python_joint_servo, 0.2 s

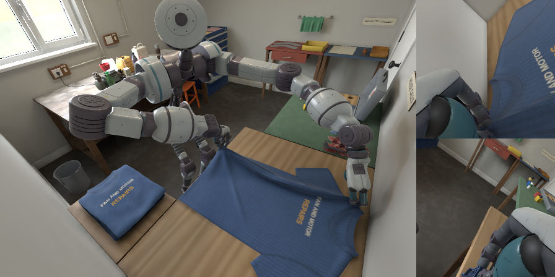R joints -41 133 54 132 115 -32 -46, 454 -35 82, -1 4 -100, -29 96 4, 0, tips 22 51 151, 30 72 154, 6 70 153. L joints 117 24 -98 49 106 -39 -42, 1049 136 84, 27 11 -96, -56 82 -6, 0, tips 23 -52 151, 30 -72 154, 6 -68 152. Torso joints 397. Base. Camera 1077 -549 797, -64 44 -63, 61 78 -8
right.servo_j([-0.723, 2.326, 0.946, 2.296, 1.999, -0.556, -0.799])
right.gripper.move(0.000)
right.move_thumb(0.022, 0.051, 0.151)
right.move_index(0.030, 0.072, 0.154)
right.move_middle(0.006, 0.070, 0.153)
left.servo_j([2.037, 0.412, -1.715, 0.852, 1.857, -0.672, -0.739])
left.gripper.move(0.000)
left.move_thumb(0.023, -0.052, 0.151)
left.move_index(0.030, -0.072, 0.154)
left.move_middle(0.006, -0.068, 0.152)
torso.move(0.397)
base.move(0.000, 0.000, 0.000)

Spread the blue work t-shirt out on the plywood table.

right.servo_j([-0.695, 2.307, 0.987, 2.311, 2.058, -0.594, -0.807])
right.move_thumb(0.025, 0.076, 0.140)
right.move_index(0.029, 0.053, 0.147)
right.move_middle(0.006, 0.063, 0.150)
left.servo_j([2.072, 0.441, -1.712, 0.900, 1.829, -0.691, -0.702])
left.move_thumb(0.025, -0.075, 0.141)
left.move_index(0.029, -0.052, 0.146)
left.move_middle(0.006, -0.063, 0.150)
